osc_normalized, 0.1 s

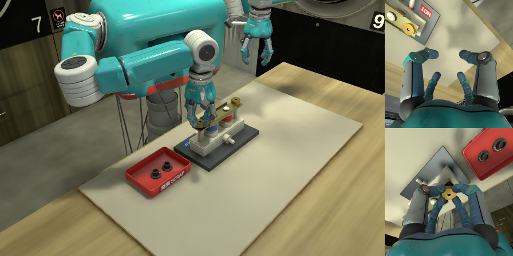R 424 -94 914, 0 0 -100, -94 -33 0, 21, tips 0 -16 123, 17 0 123, 0 18 123, -17 0 123. L 331 165 1000, 1 0 -100, -99 -11 -1, 55, tips 0 34 123, 34 0 123, 0 -34 123, -34 0 124. Base. Camera 1110 -539 1477, -69 42 -58, 52 85 -1

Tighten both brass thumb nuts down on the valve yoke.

[0.000, -0.003, 0.000, 0.003, 0.003, -0.363, 0.91, 0.000, 0.000, 0.000, 0.000, 0.000, 0.000, 0.000, 0.000, 0.000, 0.000, 0.000, 0.000, 0.000, 0.000, 0.000, 0.000, 0.000, 0.000, 0.12, 0.000, 0.000, 0.000, 0.000, 0.000, 0.000, 0.000, 0.000, 0.000, 0.000, 0.000, 0.000, 0.000, 0.000, 0.000]
